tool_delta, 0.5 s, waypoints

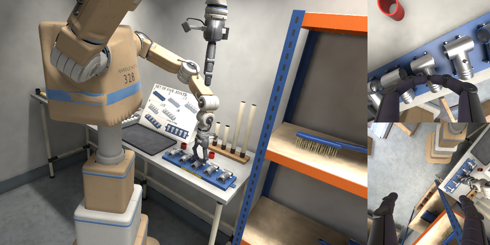R 82 130 674, 0 100 0, 6 0 100, 126, tips 0 -74 146, 0 74 147. L 142 622 998, 0 100 0, 50 0 -87, 5, tips 0 11 129, 0 -10 130. Base. Camera 670, 4 39 92, 99 -10 0

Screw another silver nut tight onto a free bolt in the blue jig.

R500500500 L500501501501500624495t500496498i500507497 B500500500
